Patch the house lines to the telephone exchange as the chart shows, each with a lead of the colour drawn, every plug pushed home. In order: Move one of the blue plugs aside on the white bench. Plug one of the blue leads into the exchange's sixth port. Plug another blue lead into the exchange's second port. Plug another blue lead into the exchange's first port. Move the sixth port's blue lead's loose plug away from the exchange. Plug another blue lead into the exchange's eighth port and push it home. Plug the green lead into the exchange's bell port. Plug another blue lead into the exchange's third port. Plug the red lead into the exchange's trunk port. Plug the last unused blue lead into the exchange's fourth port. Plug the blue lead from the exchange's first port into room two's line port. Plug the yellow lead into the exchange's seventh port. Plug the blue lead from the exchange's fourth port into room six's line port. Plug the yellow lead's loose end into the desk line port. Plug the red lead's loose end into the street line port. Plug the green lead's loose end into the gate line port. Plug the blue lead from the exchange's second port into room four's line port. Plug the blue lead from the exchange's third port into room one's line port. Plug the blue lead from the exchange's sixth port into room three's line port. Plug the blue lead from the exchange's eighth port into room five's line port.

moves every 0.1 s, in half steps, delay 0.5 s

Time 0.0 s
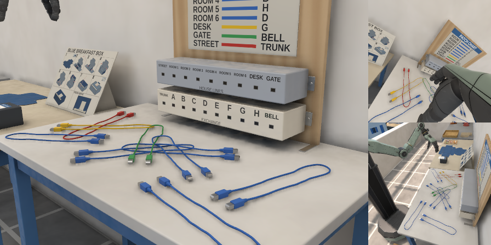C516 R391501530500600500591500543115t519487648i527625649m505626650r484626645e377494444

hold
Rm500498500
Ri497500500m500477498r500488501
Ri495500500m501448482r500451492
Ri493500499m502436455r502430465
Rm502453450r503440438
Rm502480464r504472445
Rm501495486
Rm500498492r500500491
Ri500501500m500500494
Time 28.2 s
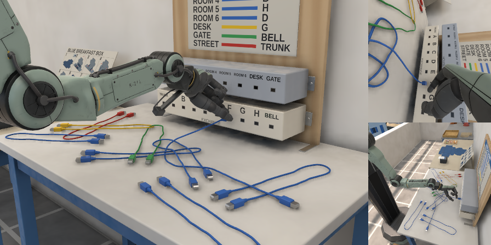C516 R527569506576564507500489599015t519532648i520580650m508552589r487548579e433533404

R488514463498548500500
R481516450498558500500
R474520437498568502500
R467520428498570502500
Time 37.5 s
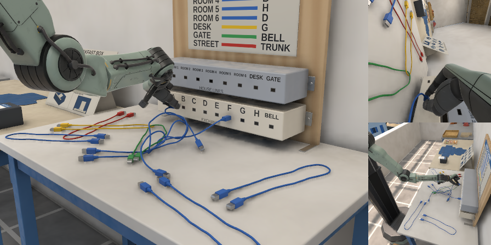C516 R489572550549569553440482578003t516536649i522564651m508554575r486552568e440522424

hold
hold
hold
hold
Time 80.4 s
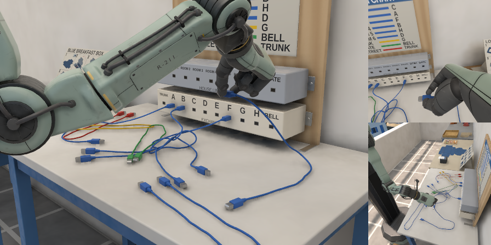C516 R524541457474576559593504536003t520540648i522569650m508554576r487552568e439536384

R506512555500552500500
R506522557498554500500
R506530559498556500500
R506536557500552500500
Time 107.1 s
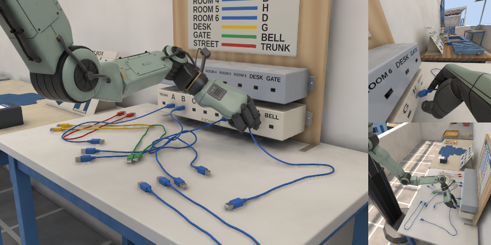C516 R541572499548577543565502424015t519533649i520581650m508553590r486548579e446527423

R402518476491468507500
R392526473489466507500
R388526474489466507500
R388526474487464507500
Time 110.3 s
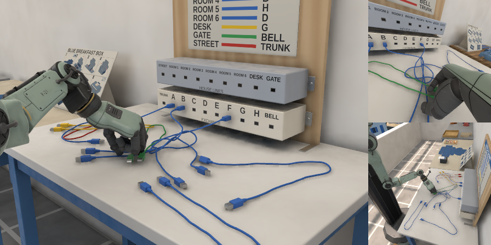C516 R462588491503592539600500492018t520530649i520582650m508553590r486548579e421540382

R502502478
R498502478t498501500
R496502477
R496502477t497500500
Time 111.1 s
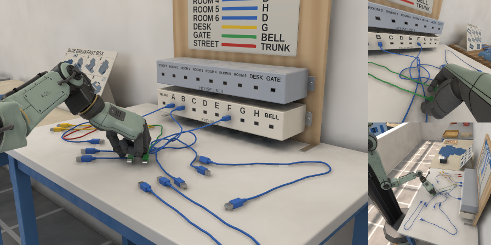C516 R464589486503592539600500492017t521531649i520582650m508553590r486548579e420540377

Rt495498500
Rt494498500i499501500
hold
hold
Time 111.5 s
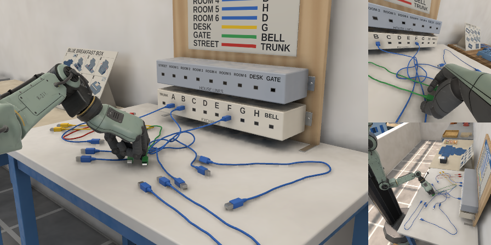C516 R464589484503592540600500492017t522531649i521581650m508553590r486548579e420539375

Rt493497500
hold
Ri499502501
R501510494t493496500
R501510492t493496500
R499510490t493496500
Rt493497500
Ri499502500
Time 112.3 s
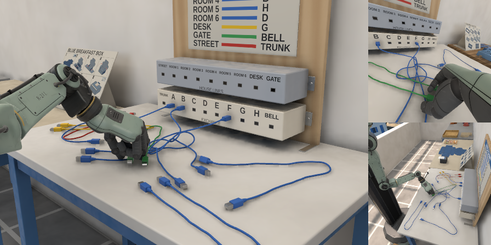C516 R464589484503592540600500492017t521531649i520582650m508553590r486548579e420539374

hold
hold
Rt497500500i500498500
Rt499504500i500494500
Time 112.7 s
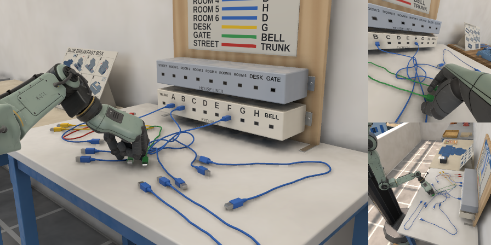C516 R464588483503592540600500492018t519530649i520582650m508553590r486548579e420539374

Rt500504500i501494500
Rt500505500i501493500
Rt499506500i501492500
Ri501492500
Rt499506499i501491499
Rt499506500i501490499
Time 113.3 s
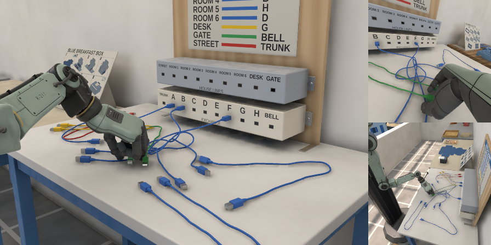C516 R464588483503592540600500492017t520531649i520580651m508553590r486548579e420539374

Rt498506499i500492499
Rt498506500i500499500
Rt498505499i501495499m500500499
Rt499511497i502490497m500500497r500500498
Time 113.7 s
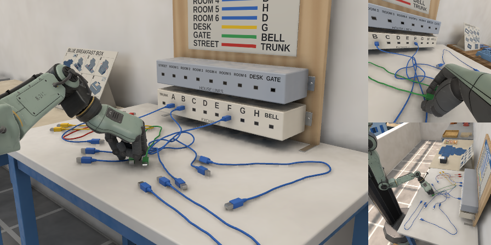C516 R464588483503592540600500492009t521535649i522572651m508553590r486548579e420539373

Rt500517495i503483495m500499496r500500496
Rt500519494i503484494m500500496
Rm500500496r500500496
Ri502485494m500500496r500500497
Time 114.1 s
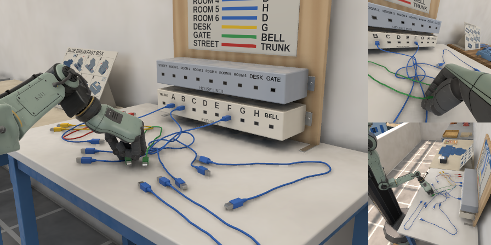C516 R463589483503592539600501492004t521537650i522567651m508553590r486548579e420539373

Rm500500496r500500497
Rm500500496r500501497
hold
R502506500m500500496r500501497
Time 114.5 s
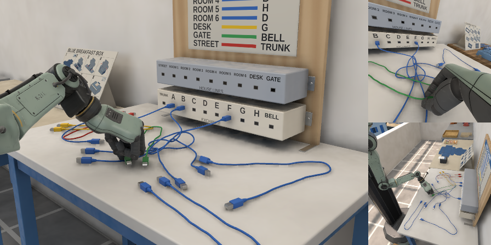C516 R463589483502592539600501492001t522538649i524563650m508553585r486549575e420539373

R502486500
R500464502500498500500m500501497r500501497
R496446504502494502500
R492444503500490500500t501511497r500502498
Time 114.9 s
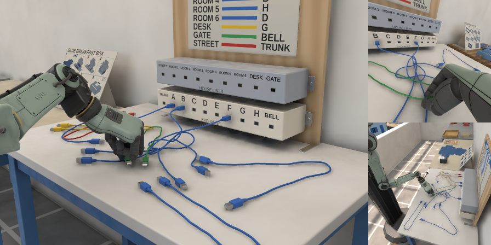C516 R463589483502592539600501492001t522538649i523563650m508553580r486549571e420539373

R487448507500478500500t499497502i498505502m500499513r500498512
R481452512500466500500t499501502i498504502
R474456517500452500500t500503501r500498510
R466458521500440500500t500506500
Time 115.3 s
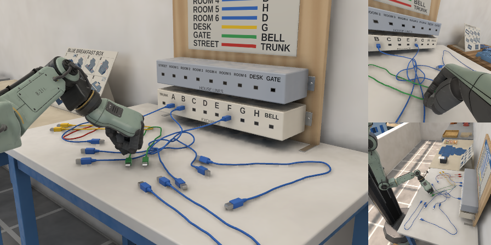C516 R463582483501592540600502494000t520545647i524558649m508553576r486550568e420539373

R464460522502438500500t500505499i500496499
R476474514502460500500t501510497i502491497m500500498r500500498
R493492505502486500500t500504499i500496499m500500496r500500496
Rt500505499
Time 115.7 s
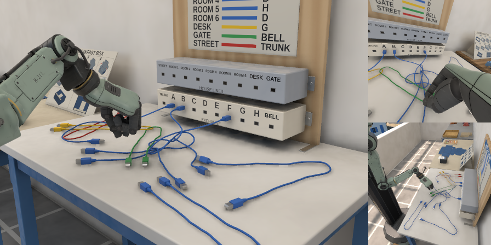C516 R459572485494592539599501514000t519544649i522563650m508552588r486548579e419539372

R500502500i500496499m500500496r500500497
R500500500500500500500t501504498i501496499m500500497r500501497
Rt501502498i501497499m500500498r500501498
Rt500502499i500499500m500500501r500500501
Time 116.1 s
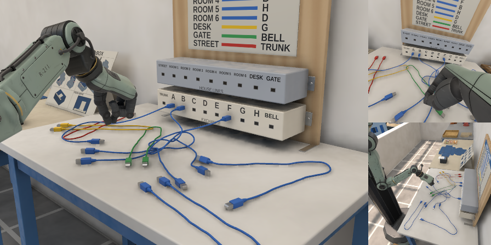C516 R453565488481592534588501547000t520547649i523562650m508553588r486548579e418539371

Rt500505499i500497499
Rm500500501r500500501
R510500497t501504499i501498500
R531504493500496504500t500496500i499506501m500500502r500500501
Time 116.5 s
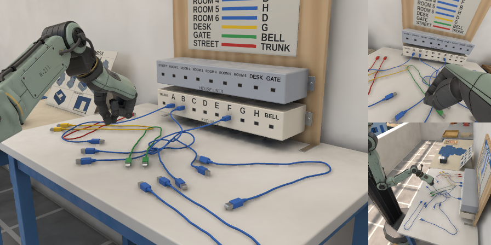C516 R453565488481592534588501547000t519547649i523562650m508553583r486549574e418539371

R551508491501494508500t500487500i498515501m500500504r500499504
R568510489503492508500t500485499i498514499m500500505
R574510486503492508500t500488500i498515499r500500503
R580512482503492508500i499508499
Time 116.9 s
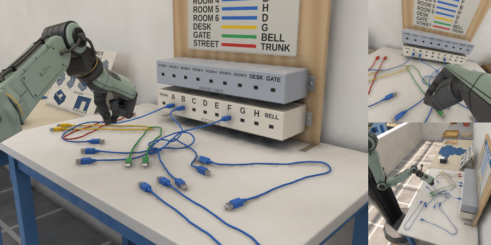C516 R453565488481592534588501547000t519547649i522562650m508553585r486549575e418539371

R584512481505492509500t500498500
R587512479505492507500
R591512475507494507500
R597514472511494507500
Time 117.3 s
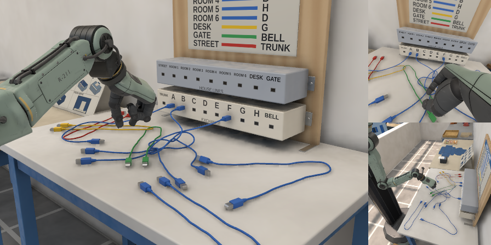C516 R465567486473590534585505552009t519535648i521574650m508552589r486548579e417539374

R602514466514494505500t500501500
R609514459516494504500
R605518457516494502500
R591524459514496501500
